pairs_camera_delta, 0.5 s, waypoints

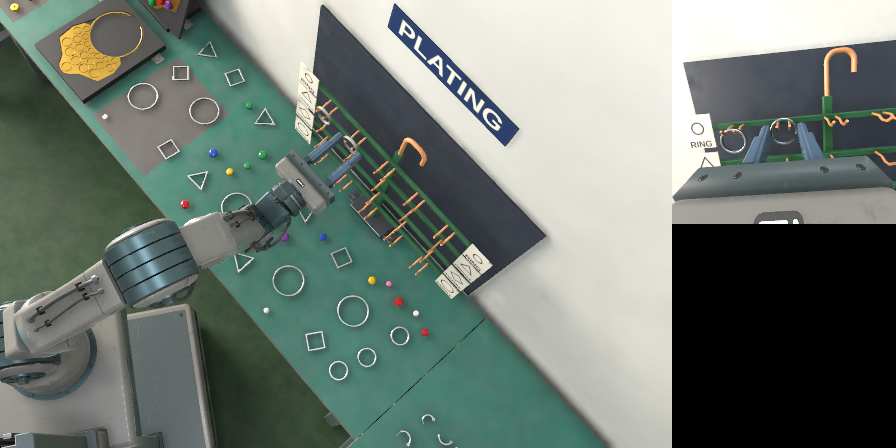R 18 -136 1274, 75 -65 13, 66 74 -16, 38. Base. Camera 1485, 9 -30 -95

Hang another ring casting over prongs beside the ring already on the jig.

position x=+2 y=+1 z=+11 rotation rx=-0.1 ry=+0.1 rz=-0.1 grip=-11 | base forward=+0 left=+0 turn_left=+0.0
